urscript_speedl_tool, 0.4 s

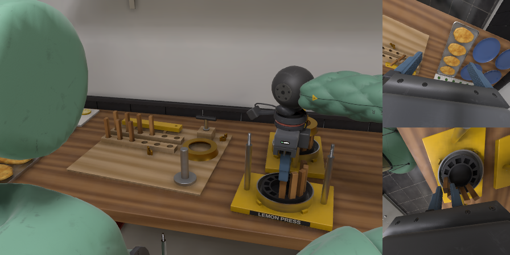R 205 467 723, 0 100 0, 35 0 94, 20. L -492 266 936, 0 100 0, -99 0 15, 110. Camera 582, -1 43 90, 100 2 0

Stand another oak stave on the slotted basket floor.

speedl(in_tool([-0.002, 0.001, -0.096, 0.00, 0.00, 0.00]), a=5) # right
rq_move(209) # right
speedl(in_tool([0.000, 0.000, 0.000, 0.00, 0.00, 0.00]), a=5) # left
rq_move(0) # left
